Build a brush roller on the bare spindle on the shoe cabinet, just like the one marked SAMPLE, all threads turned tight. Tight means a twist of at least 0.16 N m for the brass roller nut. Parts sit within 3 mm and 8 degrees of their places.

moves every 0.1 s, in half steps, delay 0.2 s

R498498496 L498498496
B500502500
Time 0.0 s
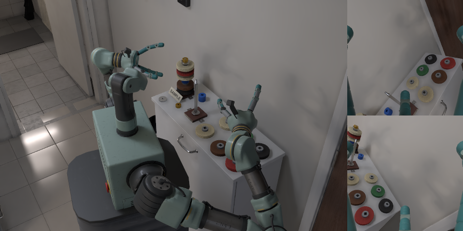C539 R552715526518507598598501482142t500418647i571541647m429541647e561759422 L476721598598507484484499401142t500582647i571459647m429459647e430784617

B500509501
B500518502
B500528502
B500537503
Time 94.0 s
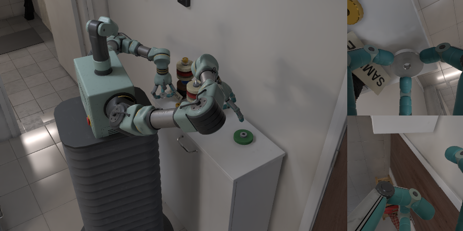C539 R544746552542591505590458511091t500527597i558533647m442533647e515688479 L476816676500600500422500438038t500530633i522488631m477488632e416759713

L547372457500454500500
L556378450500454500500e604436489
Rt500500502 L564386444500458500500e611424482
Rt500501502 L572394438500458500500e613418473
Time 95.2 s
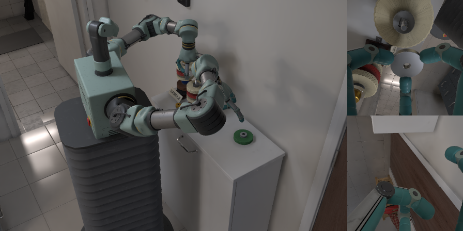C539 R544746552542591505590458511091t500527598i558533647m442533647e515688479 L509768650500600500487500401038t500530633i523488632m477488632e462730701

Rt500500501 L529492477500456497500e527492476
L519504485500462500500e519496482
Rt500500501 L511500491501474499500
Rt500500501
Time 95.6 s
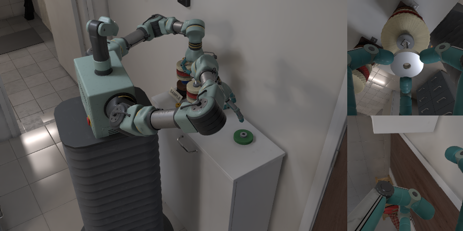C539 R544746552542591505590458511091t500527598i558533647m442533647e515688479 L515766645500600500514500401038t500530633i523488632m477488632e469727695

Rt500501502
hold
hold
Rt500499498
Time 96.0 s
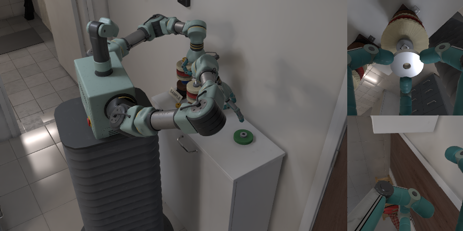C539 R544746552542591505590458511092t500527599i558533647m442533647e515689479 L517766644500600500523500403038t500530633i523488632m477488632e470726694

Rt500499497
hold
L496498502
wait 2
Rt500500501 L496498502
hold
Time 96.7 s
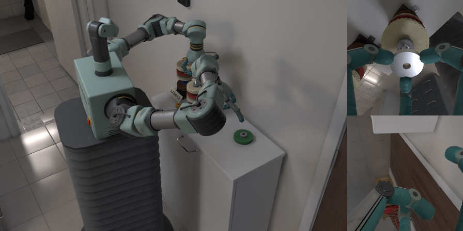C539 R544746552542591505590458511091t500527597i558533647m442533647e515689479 L517766645500600500523500403038t500530633i523488632m477488632e470726694

Rt500500501
Rt500500501
Rt500501502
L499498501499500501500
L499502501
Rt500499498 L499508501t500494497i495504498
Rt500499497 L497512500
L497512500
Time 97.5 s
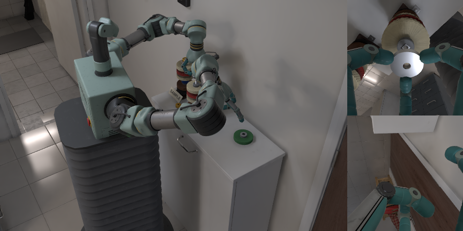C539 R544746552542591505590458511092t500528600i558533647m442533647e515689479 L517766645500600500523500403038t500530633i523488632m477488632e470726694

L497512500
L497512500
L497512500
Rt500500501 L497510500
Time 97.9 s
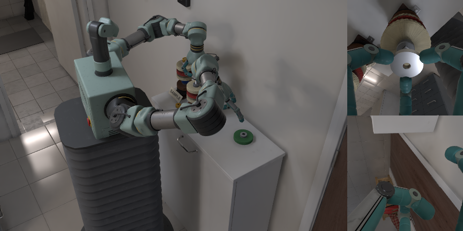C539 R544746552542591505590458511091t500527597i558533647m442533647e515689479 L517769645500600500523500403038t500529632i523488632m477488632e470728694

L497508500
L497506500
Rt500500502 L497506500
L497506500
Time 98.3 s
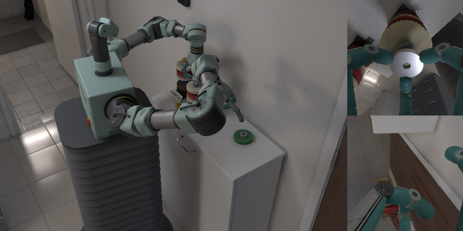C539 R544746552542591505590458511091t500527598i558533647m442533647e515689479 L517771645500600500523500403038t500529632i523488632m477488632e470729694

Rt500501502 L497506500
L497508500
Rt500500498 L497510500
Rt500499497 L496510499
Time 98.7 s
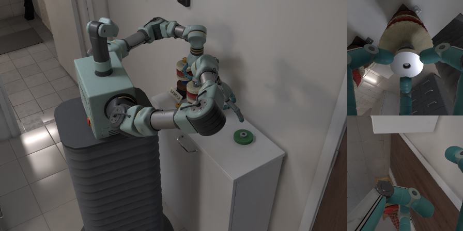C539 R544746552542591505590458511091t500527600i558533647m442533647e515689479 L517772645500600500523500403038t500529632i523488632m477488632e470730694

L496510499
L497510500
L497512500i495505497
L497512500
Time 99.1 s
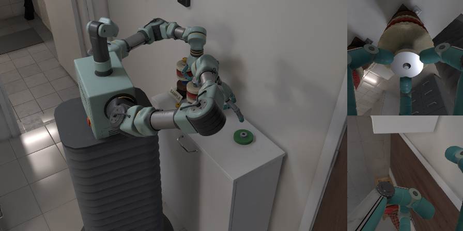C539 R544746552542591505590458511092t500527598i558533647m442533647e515689479 L517774645500600500523500403038t500529632i523488632m477488632e470732695

L497508500
Rt500500501 L497504500
hold
Rt500501502
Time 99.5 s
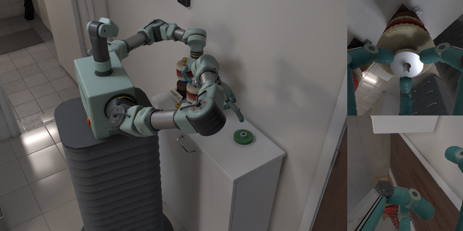C539 R544746552542591505590458511091t500527597i558533647m442533647e515689479 L517777645500600500523500403038t500529632i523488632m477488632e470733695

hold
Rt500501502
Lt500496498i496503498m505504498
Rt500499498 Lt500498499i498501499m502501499
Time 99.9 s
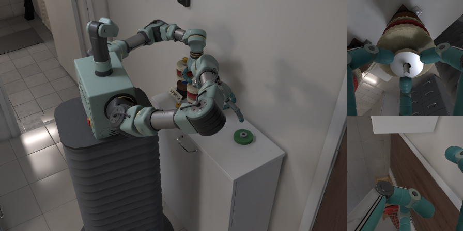C539 R544746552542591505590458511092t500528600i558533647m442533647e515689479 L517777645500600500523500403038t500529632i523488632m477488632e469734695

Lt500501500i501500500m499500500
Lt500502500i502499500m498499500
Lt500503500i503498500m497499500
Lt500504502i504498500m496498500
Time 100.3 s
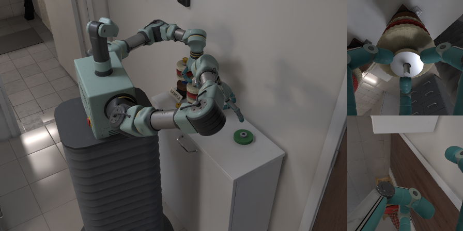C539 R544746552542591505590458511092t500527599i558533647m442533647e515689479 L517777645500600500523500403039t500530632i524488632m477487632e469734695

Lt500502501i505497502m495497502
Lt500501501i504497502
Rt500500501 Lm498498502
hold
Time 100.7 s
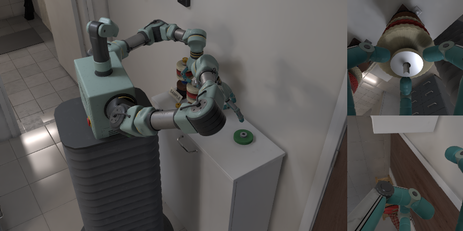C539 R544746552542591505590458511091t500527598i558533647m442533647e515689479 L517777645500600500523500403048t500534634i527486633m473485633e469734695

Rt500501501 Li500499501
Rt500501501 Lt500500501
Rt500501502
Rt500500501
Rt500499498
hold
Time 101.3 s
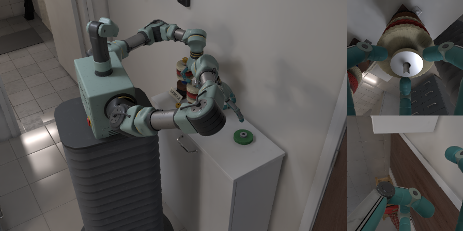C539 R544746552542591505590458511092t500528600i558533647m442533647e515689479 L517777645500600500523500403052t500534635i530483635m471483635e470734695

hold
L497478500500490500500
L496458502500480500500
L493436505500470500500
L488432508500464500500
Rt500500501 L475442518500458500500
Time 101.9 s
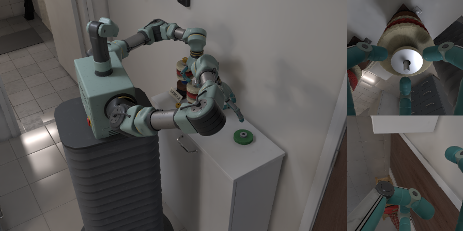C539 R544746552542591505590458511091t500527598i558533647m442533647e515689479 L517775645500600500527500404052t500534635i530483635m471483635e470732695

L465460527500456500500
Rt500501501 L452480538500456500500
Rt500501502 L447492544500458500500
L441498547500456500500
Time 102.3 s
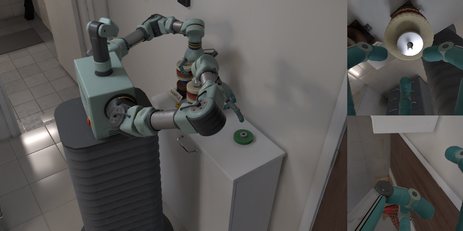C539 R544746552542591505590458511091t500527599i558533647m442533647e515689479 L514765647500600500548500412052t500534635i530483635m471483635e467727696

L440500548500456500500
Rt500499498 L440500548500456500500e441504538
Rt500499497 L441500547500458500500e438494536
L450498541500464500500
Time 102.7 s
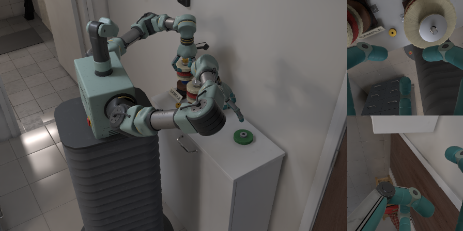C539 R544746552542591505590458511092t500528601i558533647m442533647e515689479 L505764655500600500568500427052t500534635i530483635m471483635e459728703

L456502533500464500500
L471500520499438501500
L486498509499406501500e492508503
Rt500500501 L496498502500382503500e500498500
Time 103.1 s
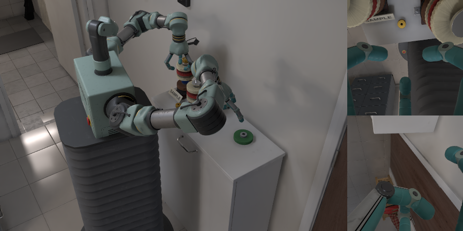C539 R544746552542591505590458511091t500527598i558533647m442533647e515688479 L497765661500600500581500442052t500534635i530483635m471483635e449728709

L499498499501372501500
L499496499501368501500e506498497
Rt500501501 L496496499500368500500e501498499
Rt500501502 L497498500500368500500
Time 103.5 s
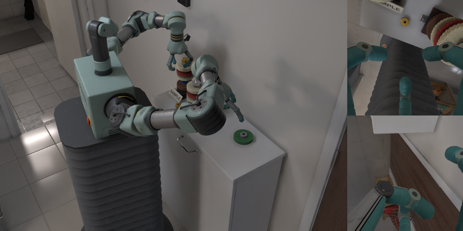C539 R544746552542591505590458511091t500527598i558533647m442533647e515688479 L495765663500600499600500500052t500534635i530483635m471483635e447729709

L497498500500368500500e500500500
L499498499500366500500e504500498
Rt500499498 L499496499500366500500
Rt500499497e504496504 L499498499500366500500e503500500
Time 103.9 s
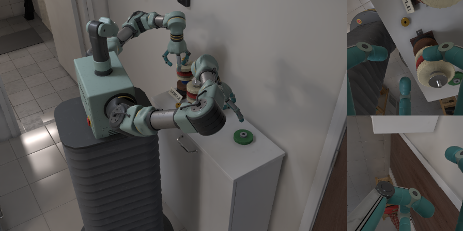C539 R544746552542591505590458511092t500528600i558533647m442533647e515689479 L495765663500600500579500561052t500534635i530483635m471483635e447729709

L497500497500368500500e501498499
L496498499500368500500
L497500500500372500500e501502499
L497518500500400500500
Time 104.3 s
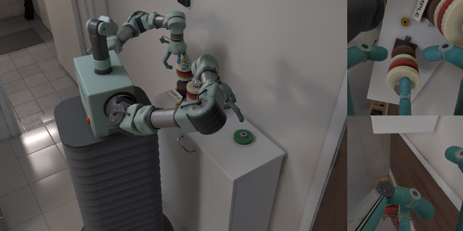C539 R544746552542591505590458511091t500527598i558533647m442533647e515688479 L495765663500600500505500600052t500534635i530483635m471483635e447729709

Rt500500501 L499544499499432501500
L499576499499454501500
Rt500500501 L499596499500462500500
Rt500500502 L497612500500468500500
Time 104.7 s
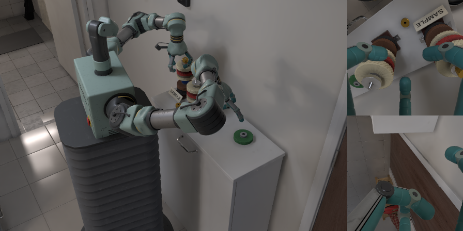C539 R544746552542591505590458511091t500527597i558533647m442533647e515688479 L495768663500600500446500584052t500534635i530483635m471483635e447731709

Rt500501502 L496620499500476500500
L496624499
L496624499
Rt500499498 L497620500
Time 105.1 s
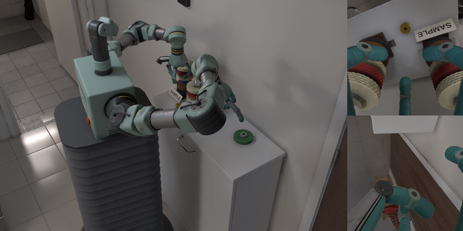C539 R544746552542591505590458511091t500527599i558533647m442533647e515688479 L495783663500600500432500573052t500534635i530483635m471483635e445744709

Rt500499497 L499612499501500499500
L497590497
L497566497
L497536500
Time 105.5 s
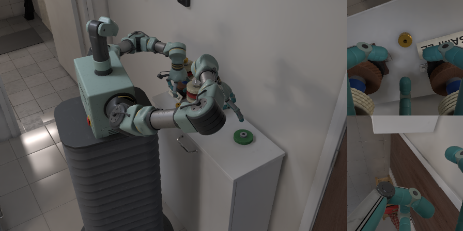C539 R544746552542591505590458511092t500528599i558533647m442533647e515688479 L495804663499600499429500570052t500534635i530483635m471483635e441757708

hold
Rt500500501 L499502499
hold
Rt500500502
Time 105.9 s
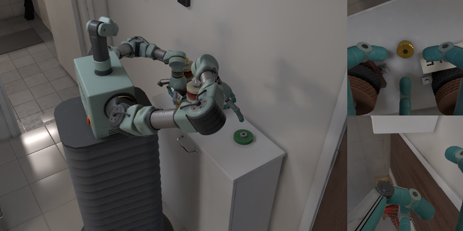C539 R544746552542591505590458511091t500527597i558533647m442533647e515688479 L495815663500600500429500571052t500534635i530483635m471483635e440762707

hold
Rt500501502
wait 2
Rt500499498 L499496499
Rt500499497
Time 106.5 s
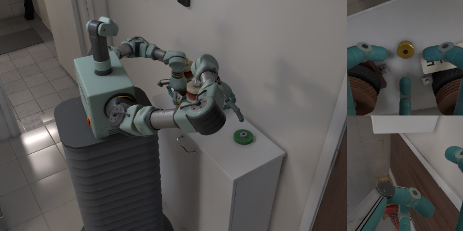C539 R544746552542591505590458511092t500528599i558533647m442533647e515688479 L495815663500600500429500571052t500534635i530483635m471483635e440762706

hold
L499498499
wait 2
Rt500500501 L499518499t500494498i496502498m505502498
L499536499
Rt500500501 L499550499i496502498
Rt500500501 L497548500t500499499i497502499m503502499
Rt500501502 L497538500i497502499
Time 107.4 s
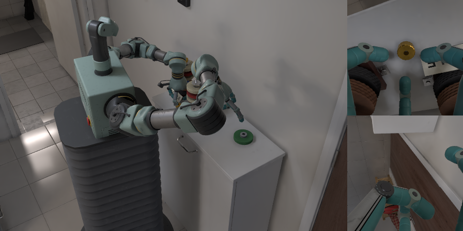C539 R544746552542591505590458511091t500527598i558533647m442533647e515688479 L495817663500600500429500571045t500530633i527484634m474485633e440764706

L499526499
L499514499t500499499i496502498m503502499
Rt500499498 Lt500498500i499500500m501500500
Rt500499497
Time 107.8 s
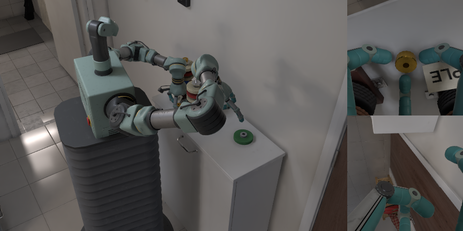C539 R544746552542591505590458511092t500528600i558533647m442533647e515688479 L495824663500600500429500571040t500529632i524486633m476486632e438768705

Lm499499501
hold
Li501500500m499500500
Lt500495500i496503500m504503500
Rt500500501
Lm504503500
